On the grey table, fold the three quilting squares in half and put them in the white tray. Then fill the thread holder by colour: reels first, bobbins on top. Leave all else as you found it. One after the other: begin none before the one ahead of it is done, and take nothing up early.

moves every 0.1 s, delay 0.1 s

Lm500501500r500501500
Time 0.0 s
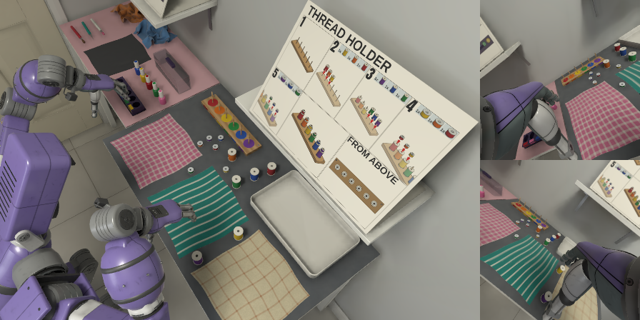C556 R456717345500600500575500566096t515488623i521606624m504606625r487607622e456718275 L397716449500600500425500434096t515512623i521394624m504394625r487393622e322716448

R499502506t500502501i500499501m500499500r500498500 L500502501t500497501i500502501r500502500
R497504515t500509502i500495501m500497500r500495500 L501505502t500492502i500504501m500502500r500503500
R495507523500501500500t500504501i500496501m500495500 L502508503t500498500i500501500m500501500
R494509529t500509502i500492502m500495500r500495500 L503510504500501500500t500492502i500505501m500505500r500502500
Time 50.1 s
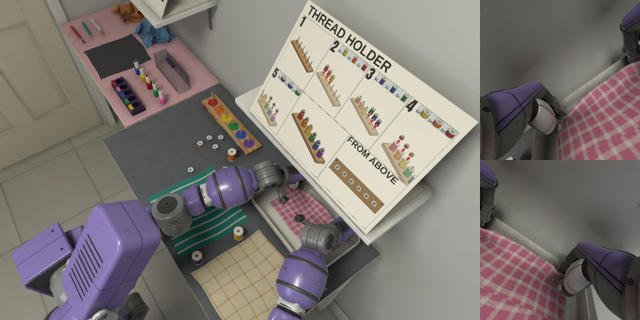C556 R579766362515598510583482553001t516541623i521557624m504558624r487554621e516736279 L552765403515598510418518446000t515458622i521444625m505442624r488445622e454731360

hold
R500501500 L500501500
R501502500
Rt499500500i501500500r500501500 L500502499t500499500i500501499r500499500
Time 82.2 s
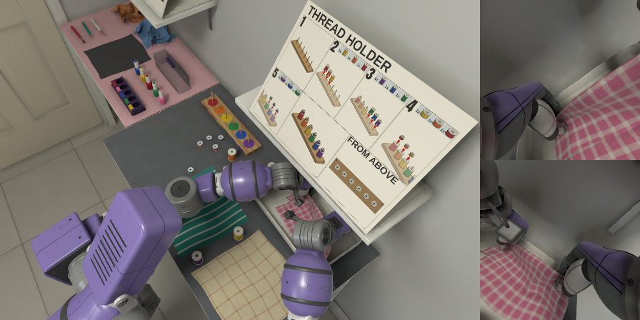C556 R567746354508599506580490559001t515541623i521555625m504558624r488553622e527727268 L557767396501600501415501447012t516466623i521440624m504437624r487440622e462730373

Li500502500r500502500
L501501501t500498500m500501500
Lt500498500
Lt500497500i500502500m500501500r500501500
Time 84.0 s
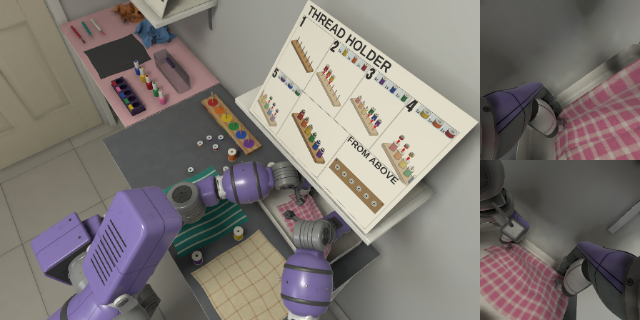C556 R567746354508599506580490559001t515541623i521555625m504558624r488553622e527727268 L558767396501600501415501447003t516461623i521444624m504442625r487445622e464730368

L500497500m500502500
L500497500i500503499
L500496499t500496499i500503499r500502499
L499495499i500503499m500502499
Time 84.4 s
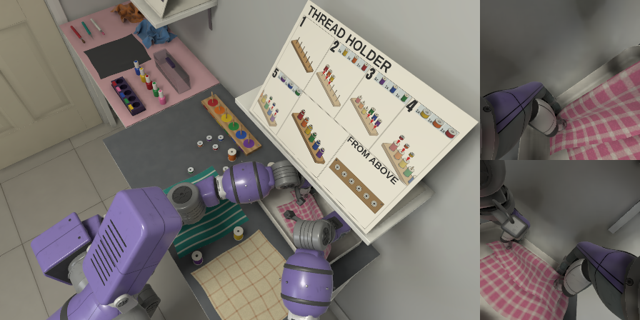C556 R567746354508599506580490559001t515541623i521555625m504558624r488553622e527727268 L558766396501600501415501447001t516460623i521445625m504443625r487447622e464729367

L497494499
R499499499 L495492500501500499500
R499499499501501499500 L494491500501500498500
R499498499 L493490499501499498500
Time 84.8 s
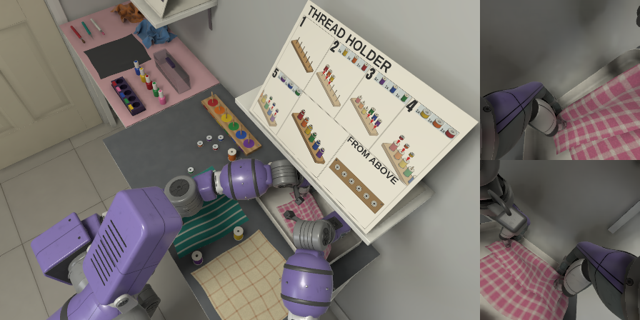C556 R566746354508599506580490559001t515541623i521555625m504558624r488553622e527727267 L556763396502600502415503447000t516459623i521445625m504444624r487448621e462728373

R499498499501500498500 L491489498501499497500
R499498498 L490488497502499497500
R498498498501501499500 L488487498502499497500
R498497498501501499500 L489487497502499497500
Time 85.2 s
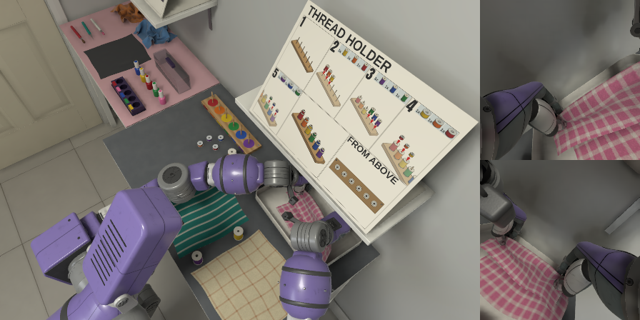C556 R566745353511599508580487558001t515541623i521555625m504558624r488553622e528727266 L553758395506600504416508446000t516459623i521445625m504444624r487448621e456727383

R498497498501501498500 L488487498502499497500e486492516
R499497498501500498500 L488486497502500497500e485491515
R498497498501500498500 L488486497502500497500
R498496498502500498500 L489488497502499497500
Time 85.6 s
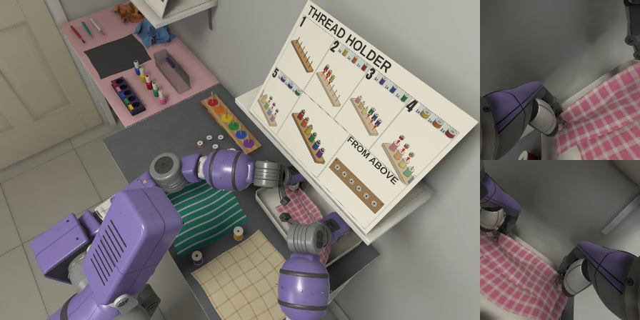C556 R565744353513599509581484557001t515541623i521555625m504558624r488553622e527727264 L548752394511599508417514445000t516459623i521445625m504444624r487448621e450724390

R497497498502500498500 L489488497502499497500
R497496498501500498500 L489487496502500497500
R497495497501500497500 L489487496502500497500
R496493497502500497500 L488487496502499496500
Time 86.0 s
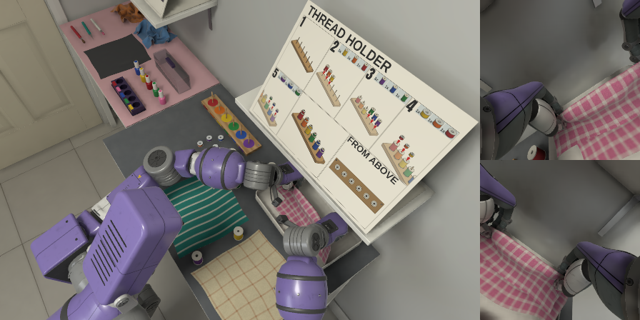C556 R564742352516598512580480557001t515541623i521555625m504558624r488553622e527727262 L543747392516598511419519445000t516459623i521445625m504444624r487448621e445722395

R495493497502500497500 L487486495502499496500
R494492497502500497500 L486486495502500497500
R493491496503500496500 L487486495503500497500
R494491495503500496500 L488487495503499496500
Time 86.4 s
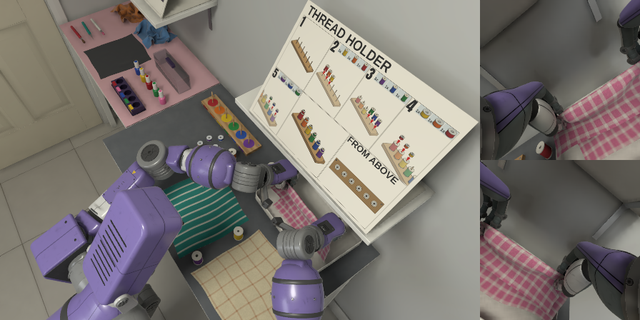C556 R562739351521597515579474556001t515541623i521555625m504558624r488553622e527727260 L538741391521597515420526445000t516459623i521445625m504444624r487448621e441720398

R494491496503500497500 L488488495502500496500
R494492497502500497500 L488489496502500497500e490492505
R495493497501500497500 L490491496502500498500
R496495498501500498500 L492492496502500498500i500504499
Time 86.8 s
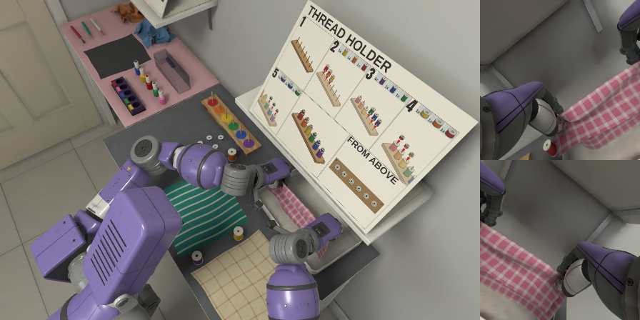C556 R560735349526595518577468555001t515541623i521555625m504558624r488553622e527727257 L533736389526595518422532446000t516459623i521445625m504444624r487448621e437718401

R497496499501500499500 L495494497
L497497499
Lt500496499
Lr500501500
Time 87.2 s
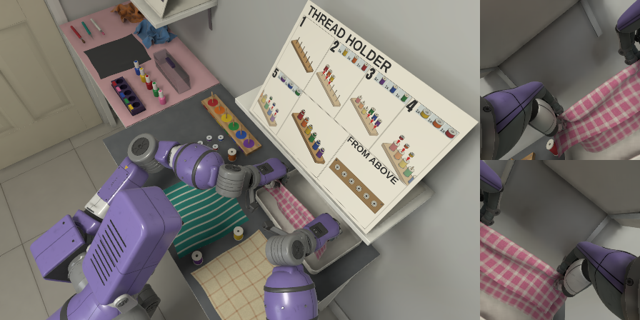C556 R559734349528594519577466554001t515541623i521555625m504558624r488553622e527726256 L531734388528594520423534446000t516460623i521445625m504444624r487448621e435716402

hold
Lm500502500
hold
Lt500495499
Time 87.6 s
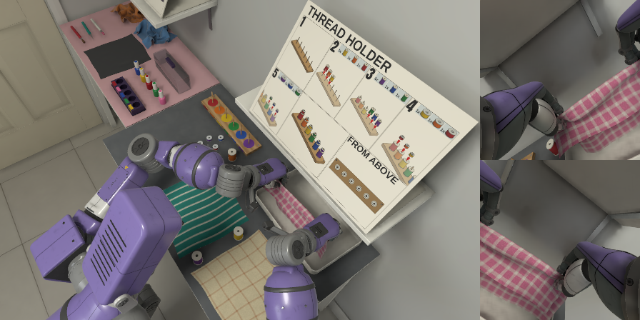C556 R559734349528594519577466554001t515541623i521555625m504558624r488553622e527726256 L531734388528594520423534446000t516460623i521445625m504444625r487449621e435716402

L500500500500499499500
Li500505498m500502499r500501500
L500500500500500500500
Lt500494498
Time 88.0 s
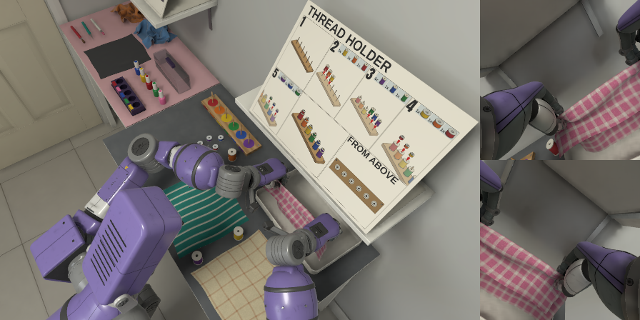C556 R559734349528594519577466554001t515541623i521555625m504558624r488553622e527726256 L531734388528594520423534446000t516460624i521445625m504444625r487449621e435716402

hold
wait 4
R498496499501500499500 L498496499501500499500
R496492498501500498500 L496492498
R494488497502500498500 L494488498501500498500
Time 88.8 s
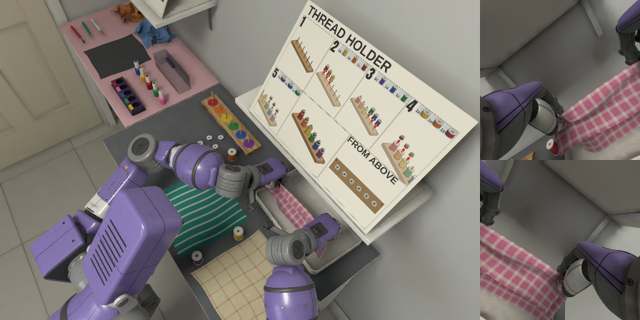C556 R559734349528594520577466554001t515541623i521555625m504558624r488553622e527726256 L531734388528594520423535446000t516460624i521445625m504445625r487449621e435716402

R493487497502500498500 L493487498501500498500
R492486497502500497500 L491486497502500497500
R490485497 L491485497502500497500
R490486498501500498500 L490486498e496501503
